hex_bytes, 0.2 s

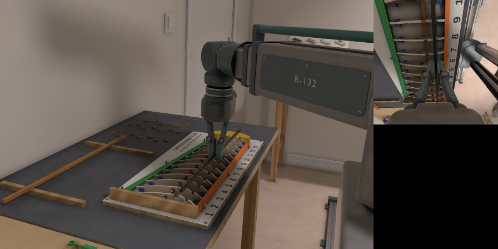R 78 326 855, -1 100 0, 92 0 -39, 5. Camera 397, 1 29 96, 100 -2 0

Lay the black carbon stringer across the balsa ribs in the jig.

7FE808813800800800FFF
